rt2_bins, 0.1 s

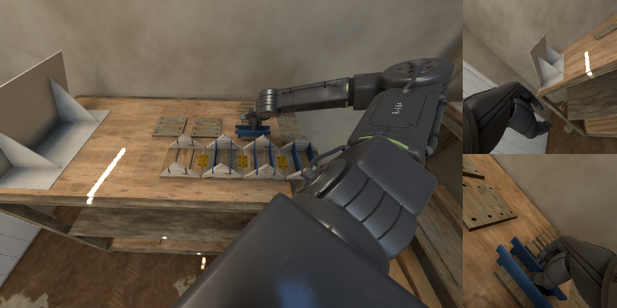R 430 -490 46, 0 0 -100, 82 -58 0, 14, tips 13 26 105, 17 53 105, 4 53 105, -10 53 102, -23 55 91. L 438 359 193, 25 -7 -97, -93 25 -26, 12, tips 12 -22 104, 12 -57 105, 5 -37 62, -8 -34 56, -18 -33 50. Base. Head -44 50. Camera 107 -54 526, 45 -44 -77, -70 -72 0

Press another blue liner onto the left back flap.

0 128 128 128 128 128 128 227 128 130 128 128 127 128 128 126 128 128 125 128 128 126 128 128 128 128 128 128 128 217 128 128 128 128 128 128 128 128 128 128 128 128 128 128 128 128 128 128 128 128
